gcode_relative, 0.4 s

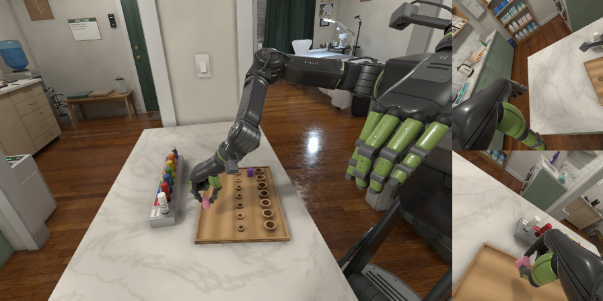R 609 -221 75, 4 -2 -100, 84 -54 4, 7, tips 15 31 123, 15 63 125, 6 44 67, -10 40 59, -21 40 54. L 448 130 335, 0 0 -100, -100 0 0, 96, tips 15 12 123, 21 -106 124, 4 -106 125, -13 -107 122, -28 -104 102. Base. Camera 746 290 511, -33 -81 -48, -91 41 -6

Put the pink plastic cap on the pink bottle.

T1 G91 G1 X7.1 Y-87.3 Z24.1 A0.0 B0.0 C0.0 S0.0
T1 M100 (middle) 0.1 0.1 -2.3
T1 M100 (ring) 0.1 0.8 -1.1
T1 M100 (little) -0.6 1.2 -2.3
T2 G91 G1 X0.0 Y-1.2 Z0.1
